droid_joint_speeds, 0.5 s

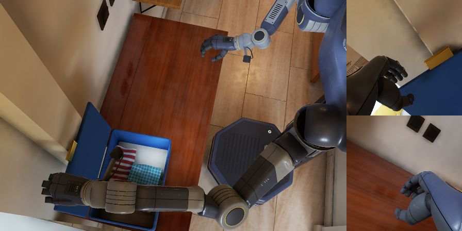R joints 81 71 -146 124 143 54 -63, 397 -202 91, 41 15 -90, 91 -7 40, 35, tips 15 22 124, 21 71 125, 4 72 125, -13 72 122, -28 74 109. L joints 50 82 -43 49 61 -59 -13, 704 490 375, 37 2 -93, -93 -4 -37, 40, tips 15 -19 124, 21 -74 125, 4 -74 125, -12 -75 122, -28 -77 110. Torso joints 619. Base. Camera 401 558 1233, 7 -37 -93, -97 -23 2

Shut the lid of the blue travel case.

[0.00, 0.00, 0.00, 0.00, 0.00, 0.00, 0.00, 0.64, 0.000, 0.000, 0.000, 0.000, 0.000, 0.000, 0.000, 0.000, 0.000, 0.000, 0.000, 0.000, 0.000, 0.000, 0.000, -0.02, -0.03, 0.00, -0.02, -0.01, 0.04, -0.02, 0.58, 0.000, 0.000, 0.000, 0.000, 0.000, 0.000, 0.000, 0.000, 0.000, 0.000, 0.000, 0.000, 0.000, 0.000, 0.000, 0.000, 0.000, 0.000, 0.000]
